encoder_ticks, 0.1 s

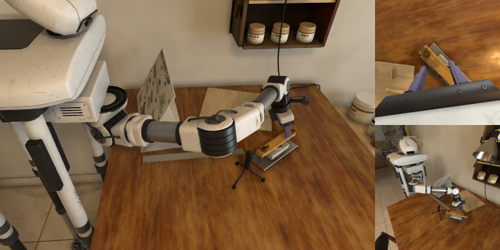R joints 34 106 -97 89 -89 69 54, 870 117 924, 35 6 -93, 5 -100 -5, 54. Torso joints 585. Base. Camera 444 -659 1616, 4 76 -65, 100 -5 0
2432,3253,948,3056,1035,2831,2666,54,585,0,0,2048

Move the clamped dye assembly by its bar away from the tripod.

2485,3242,962,3121,1006,2773,2585,54,585,0,0,2048
